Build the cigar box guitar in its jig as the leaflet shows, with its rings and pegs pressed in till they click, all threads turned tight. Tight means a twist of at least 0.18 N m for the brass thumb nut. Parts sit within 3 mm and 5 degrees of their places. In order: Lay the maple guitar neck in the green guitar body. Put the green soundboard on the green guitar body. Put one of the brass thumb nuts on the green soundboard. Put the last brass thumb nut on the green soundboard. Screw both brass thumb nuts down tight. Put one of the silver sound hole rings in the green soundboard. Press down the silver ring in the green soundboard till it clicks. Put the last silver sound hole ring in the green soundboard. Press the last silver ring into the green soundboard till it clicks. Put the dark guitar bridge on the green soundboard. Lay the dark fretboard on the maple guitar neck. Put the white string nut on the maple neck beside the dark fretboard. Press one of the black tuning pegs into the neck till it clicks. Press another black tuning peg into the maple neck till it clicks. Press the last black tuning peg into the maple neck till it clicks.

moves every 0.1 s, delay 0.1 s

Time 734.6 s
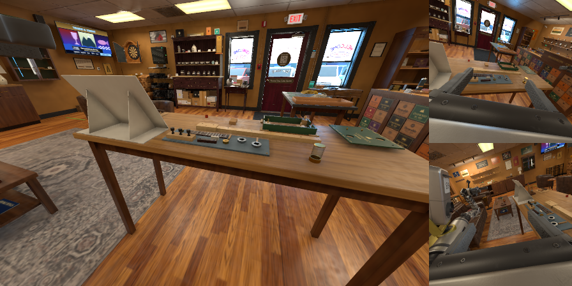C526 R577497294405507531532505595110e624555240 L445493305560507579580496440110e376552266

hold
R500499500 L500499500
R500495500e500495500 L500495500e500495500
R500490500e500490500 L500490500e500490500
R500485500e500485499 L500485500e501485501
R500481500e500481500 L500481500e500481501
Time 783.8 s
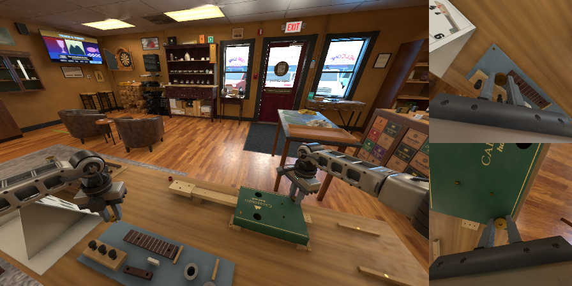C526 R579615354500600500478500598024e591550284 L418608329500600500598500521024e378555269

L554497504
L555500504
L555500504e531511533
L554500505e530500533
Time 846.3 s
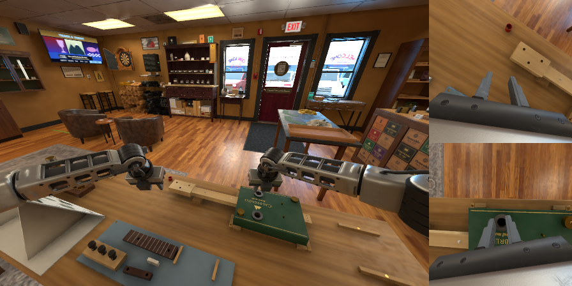C526 R546611363502593536600500493022e585546287 L441603358499591542600500503034e388549287

R474479477500488500500
R462490471500482501500
R455497468500479501500
R452502465501478501500
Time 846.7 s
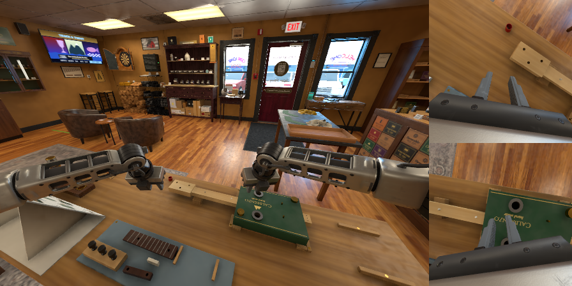C526 R533603353495593536599501513022e589541286 L441603358499591542600500503034e388549287

R451503465501477501503
R452503465501477502500
R451502465500478502500
R451502464500478501500e482500508
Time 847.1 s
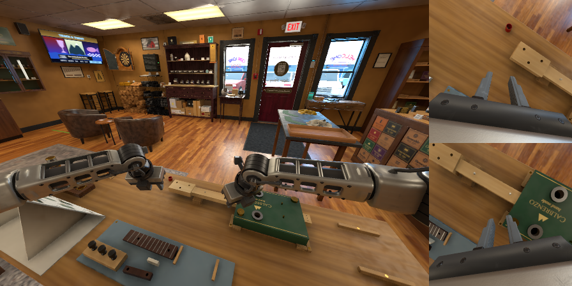C526 R512604338481592533589502545025e587542287 L441603358499591542600500503034e388549287

R452502464501478501500e481499508
R453502464501478501500
R452502464501477501500
R452502464501477501500
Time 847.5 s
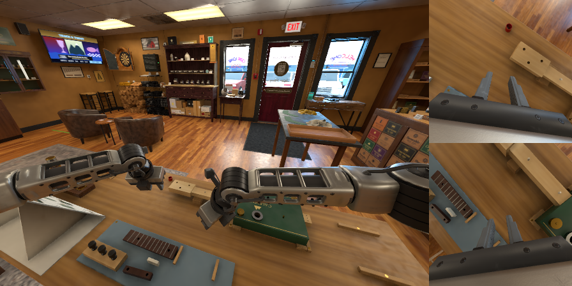C526 R492605323470592527570502572025e578542290 L441603358499591542600500503034e388549287

R452502464500478502500
R453502464500478502500
R453502464501478501500
R455507467501478501500
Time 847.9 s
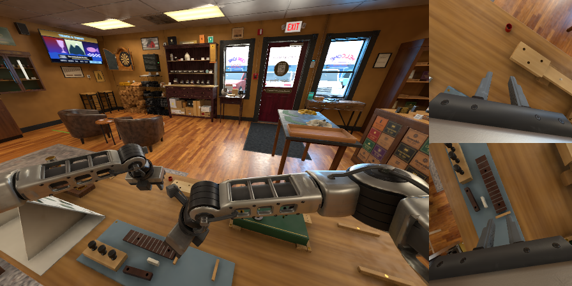C526 R471606307461591516542502591025e566545293 L441603358499591542600500503034e388549287

R458513472501480501500
R467520482500488501500
R477523492
R488516498
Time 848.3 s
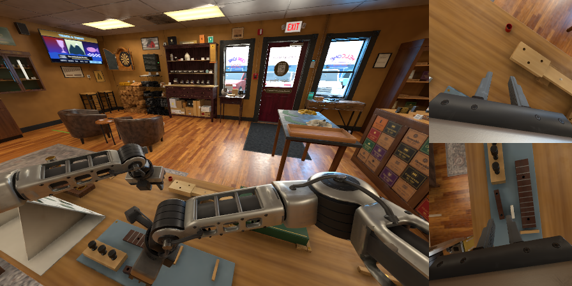C526 R455612297458590507520502598025e551549293 L441603358499591542600500503034e388549287

hold
hold
hold
hold
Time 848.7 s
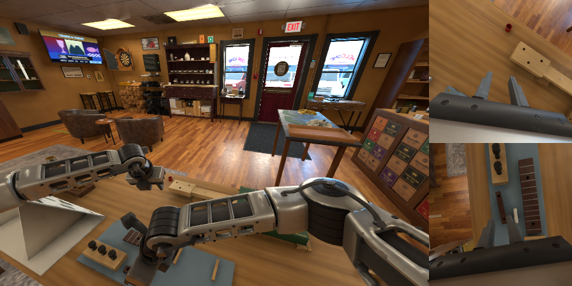C526 R453615297458590507520502598025e547552293 L441603358499591542600500503034e388549287

R496509503501500500500
R492519506502500500500
R490522505
R491518503
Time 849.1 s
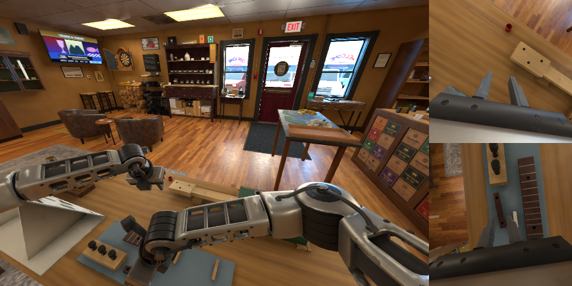C526 R451620298458590509520500598025e545554292 L441603358499591542600500503034e388549287

R494513502
R496508501
hold
R500501500
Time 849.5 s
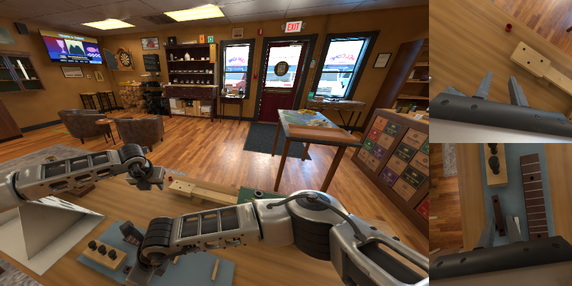C526 R448625299458590509520500598025e542558291 L441603358499591542600500503034e388549287

R500500500501500500494
hold
hold
hold
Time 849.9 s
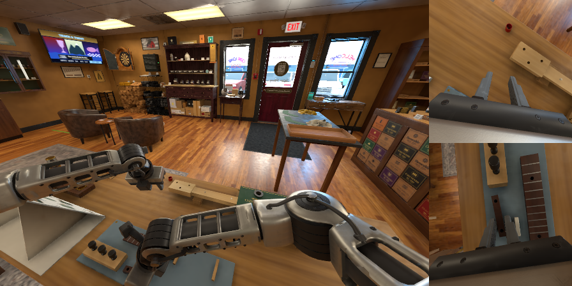C526 R448625299458590510520499598019e542558291 L441603358499591542600500503034e388549287

R500500500500500500481
hold
hold
hold
R500485500
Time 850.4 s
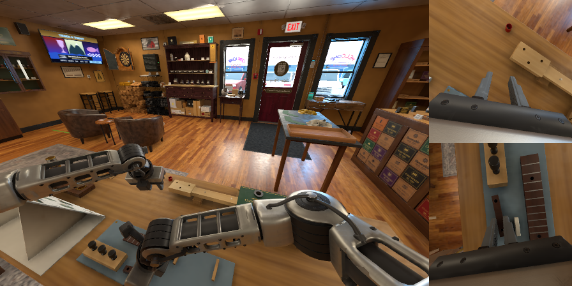C526 R448625299458590510520499598013e542558291 L441603358499591542600500503034e388549287

R501469500
R507460503500501500500e510475507
R515462506499503500500e517474507
R530471512499512500500e529481505
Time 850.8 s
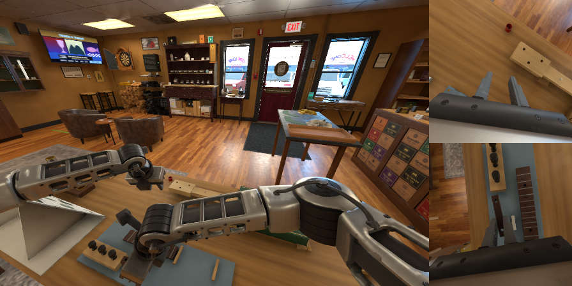C526 R451612300458590510522499598013e544551292 L441603358499591542600500503034e388549287

R544484517500521500500e540488503
R551493520500525500500e544493500
R553499521500524500500e543496497
R553500521499523500500e541495495
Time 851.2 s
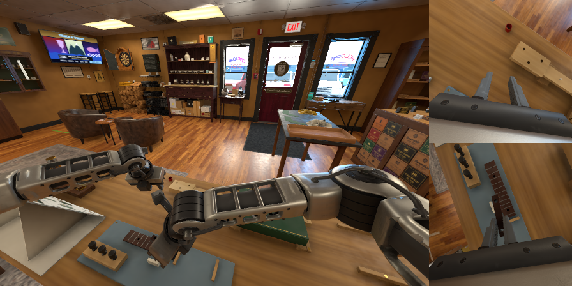C526 R469606307462590522549500587013e559546294 L441604358499591542600500503034e388550287

R554502520499523500500
R554501520500523500500
R554500521500523499500
R555501520500523499500
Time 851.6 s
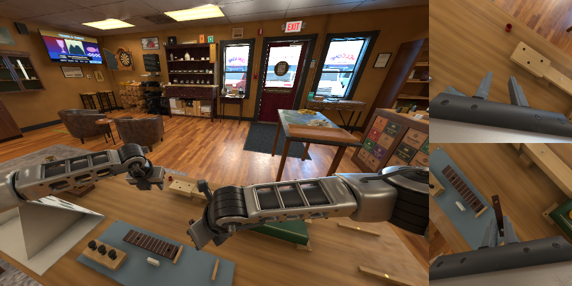C526 R492606316471590533576500566013e577544290 L441603358499591542600500503034e388549287

R554500520500523500500
R554500520500523500500e529495485
R554500520500523500500
R555501520500524499500
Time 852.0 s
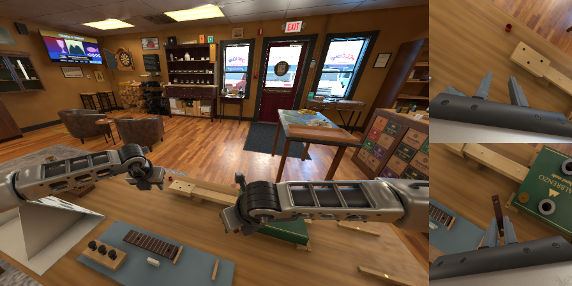C526 R515606325484590541593501536013e591544284 L441603358499591542600500503034e388549287

R555502519499524499500
R555500519500523500500
R555500518500523500500
R555500518500523500500e516496486
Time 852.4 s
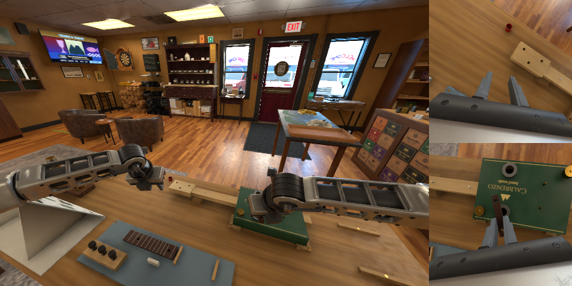C526 R539606333499590543600501502013e602543277 L441604358499591542600500503034e388549287

R553502518500522500500
R543507515500518499500
R531514510500513499500
R516511505500507500500
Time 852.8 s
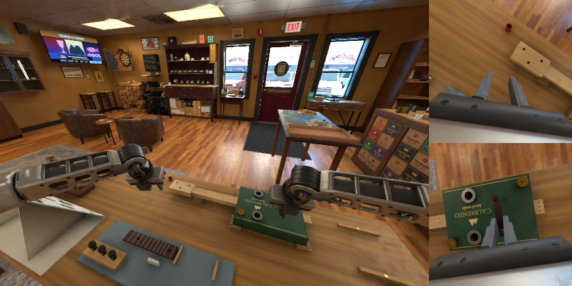C526 R559609339512590541596500473013e607543272 L441604358499591542600500503034e388549287

R505504502
hold
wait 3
R499501499
R499503499501500499500
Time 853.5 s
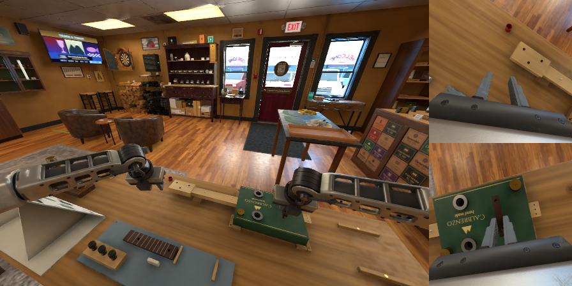C526 R562611340513590541595500469013e608545271 L441604358499591542600500503034e388549287

R499505499
R499506499
R500506500
R500506500
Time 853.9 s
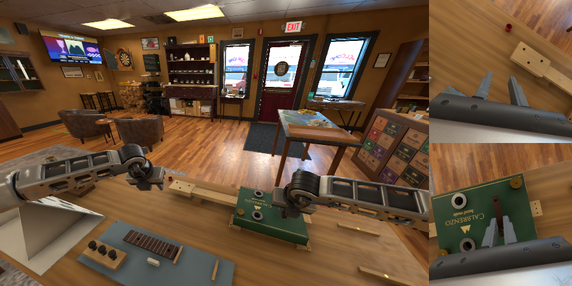C526 R562612340514590542595500469013e607545271 L441604358499591542600500503034e388549287

R500506500
R500506500
R500506500
R500505500
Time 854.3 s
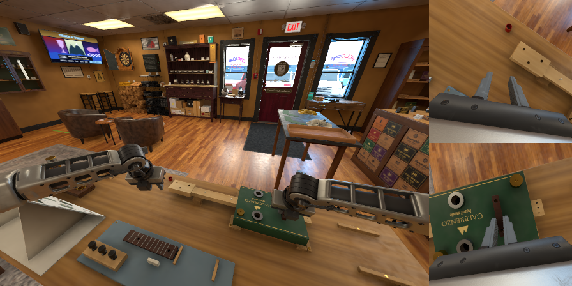C526 R562615340514590542595500469013e607547271 L441604358499591542600500503034e388549287

hold
hold
R500500500
hold
hold
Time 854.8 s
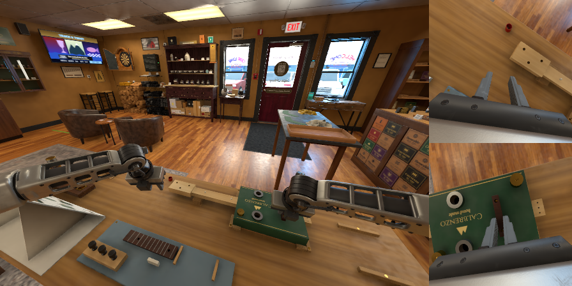C526 R562615340514590541595500469013e607547272 L441604358499591542600500503034e388549287

hold
R500500500500500500511
hold
L500500500500500500503
R499493499 L501501493500493500500
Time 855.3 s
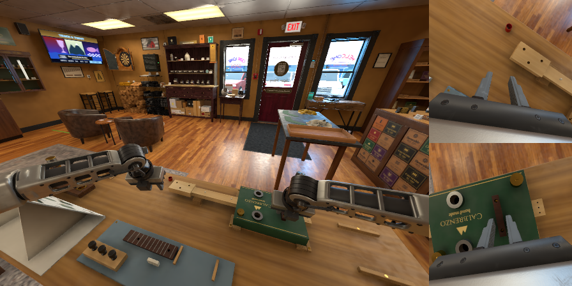C526 R562615340514590541595500469024e607547271 L441604358499591542600500503034e388549287

R499481495500500500491 L503502482499483500500
R507476493 L505502473499475499500
R519480494498500501497 L505502469499472499504
R523496497497500501500 L505503469498472499500
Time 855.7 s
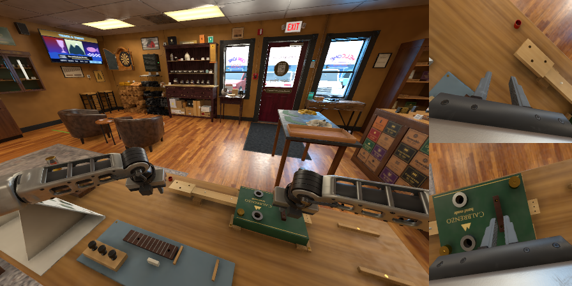C526 R563609338514590542595500469015e609544270 L442604352491591540597499524037e389550288

R518515499 L505503469498471499500
R510523499 L505503469498471499500
R504519499 L506503468498471499504
R500513500 L506503468498471499500
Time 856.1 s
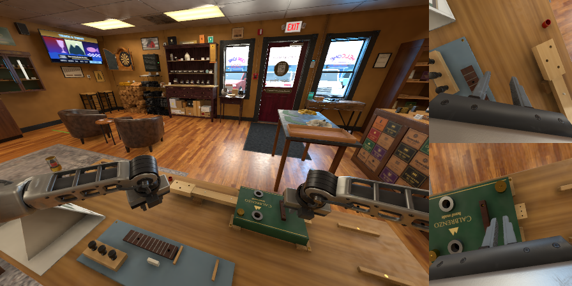C526 R570612337513591539595500469012e612545266 L444605338477592531579499562041e392553290

R500511500 L506504469498471500500e509506508
R500507501 L504506472499472500500
L503510476499473499500
L499517483499480499500
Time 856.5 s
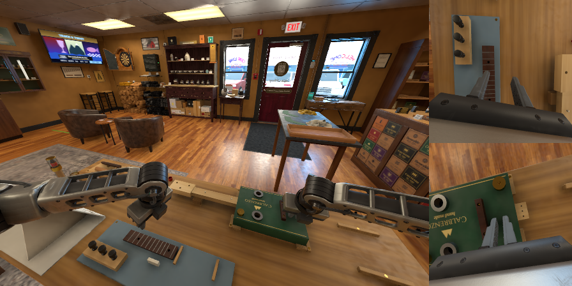C526 R570616337513591540595500469012e612547266 L446607325467593518547499588045e396556293

L495524490499491500503
L494521495
hold
hold
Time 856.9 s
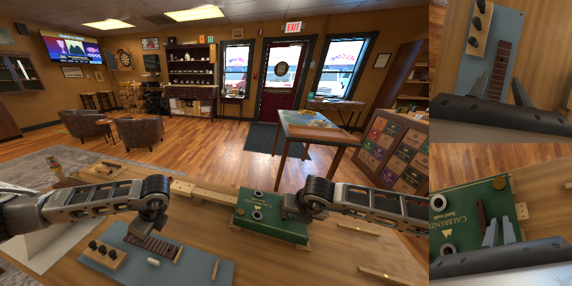C526 R570616337513591539595500469012e612547266 L445615320465593511530500595048e396560292

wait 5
L500501501
hold
hold
L500502501
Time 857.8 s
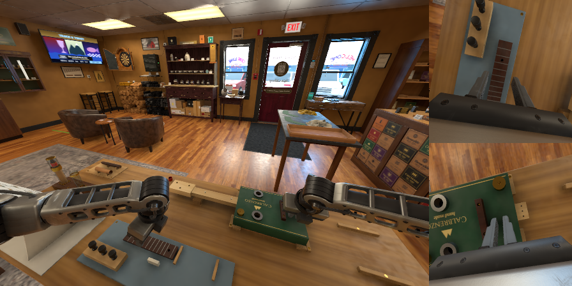C526 R570616337513591539595500469012e612547266 L445615320465593511530500595048e396560291

L497510502500499500500
L493519502
L491522502
L492520503
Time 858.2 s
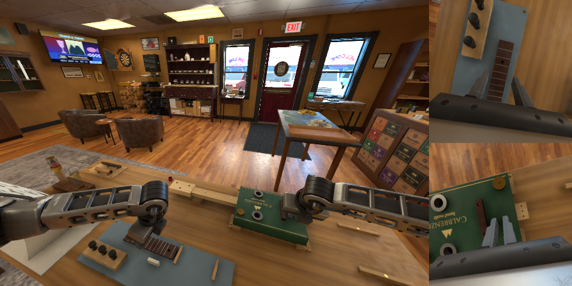C526 R570616337513591539595500469012e612547266 L443621320465593511529500596048e395561290

L495514502
L497508501
L499504501
hold
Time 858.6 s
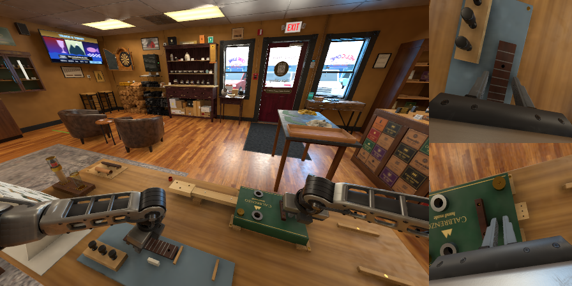C526 R570616337513591539595500469012e612547266 L441626321465593511529500596048e394563289

hold
L501500501500500500492
hold
hold
hold
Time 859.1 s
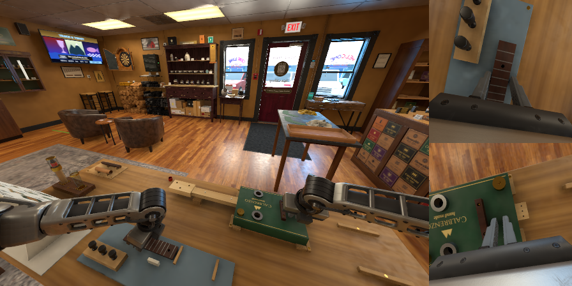C526 R570616337513591539595500469012e612547266 L441626321465593511529500596040e394563289

L500500500500500500460
hold
hold
hold
L500487501
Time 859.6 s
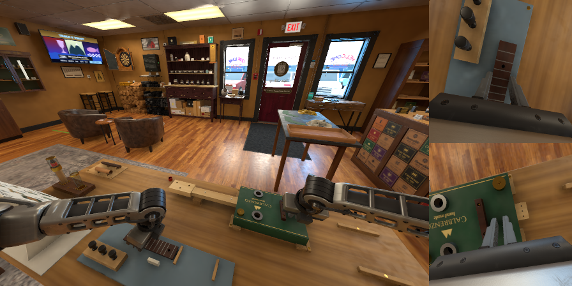C526 R570616337513591539595500469012e612547266 L441626321465593511529500596034e394563289

L501472501
L504463504
L509463507
L521471515499500500500e518493520
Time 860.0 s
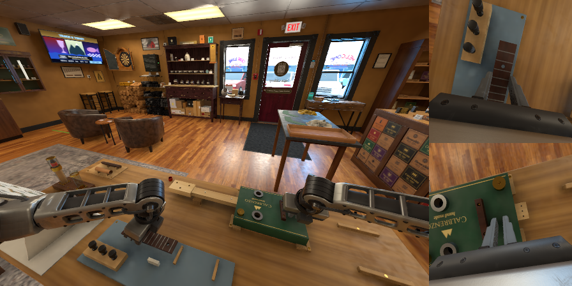C526 R570616338513591540595500469012e612547266 L441616322466593511530499596034e393560290

L533481522e530488530
L540491527e538483534
L543497529e542481532
L543500530e545488527
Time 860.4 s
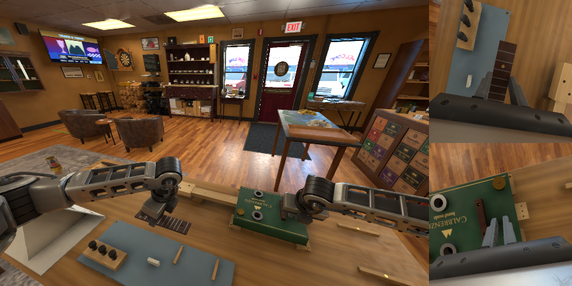C526 R570616337513591539595500469012e612547266 L454607330465593510529501596034e405555301

L543500530
L543501529
L544501529
L544501529
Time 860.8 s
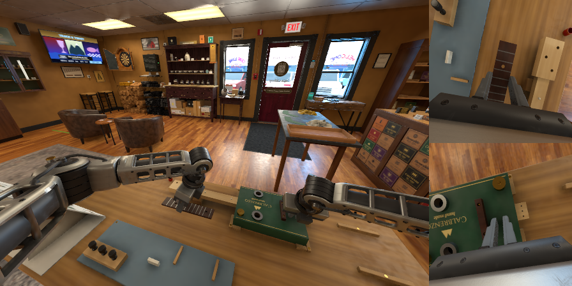C526 R570616337513591539595500469012e612547266 L472607342465593510529501596034e424552310

L541502528
L532510522
L521517515
L509514507
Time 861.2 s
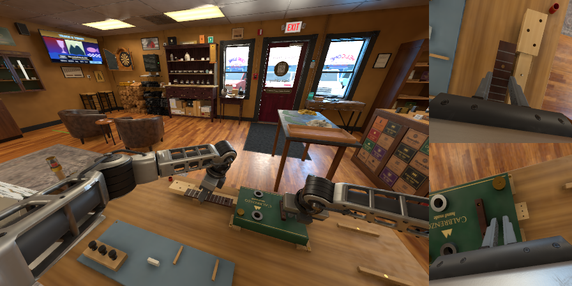C526 R570616337513591539595500469012e612547266 L489608353465593510529501596034e445552313

L503506503
hold
hold
hold
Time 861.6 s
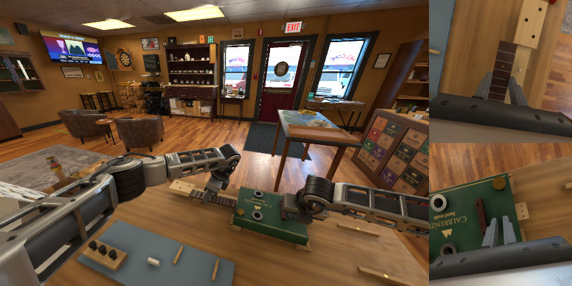C526 R570616338513591540595500469012e612547266 L491612355465593511530500596034e448553313

hold
L502502509
L504502517499501500500
L506502521
L507503521
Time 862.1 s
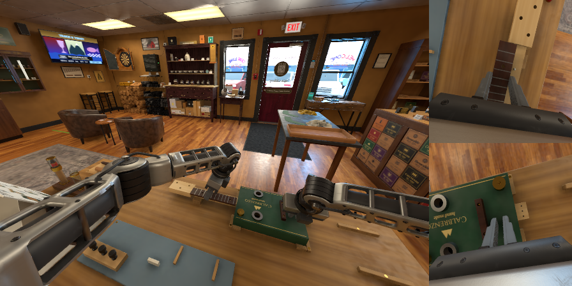C526 R570616337513591539595500469012e612547266 L492612359466593510530501595034e452553313

L506507517
L503510511501501500500
L501510505
L500508502
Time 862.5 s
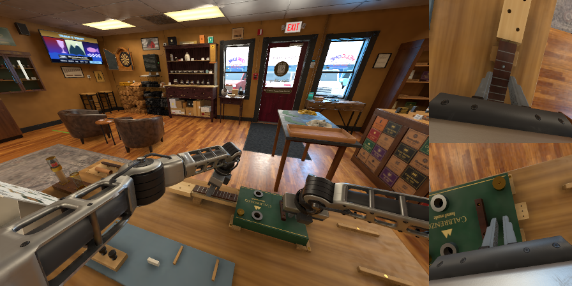C526 R570616338513591539595500469012e612547266 L494615365466593511531501595034e460553311

L500507500
L500507500
hold
hold
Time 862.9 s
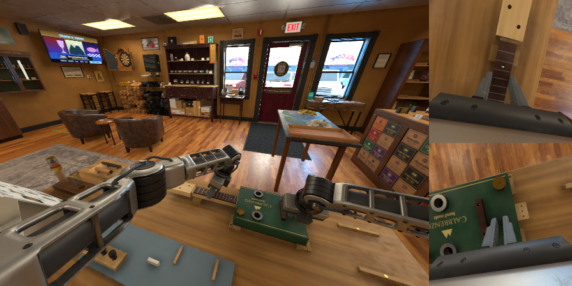C526 R570616338513591540595500469012e612547266 L494617366466593511531500595035e461554311

L500503500499500500511
hold
L500502501500500500500
hold
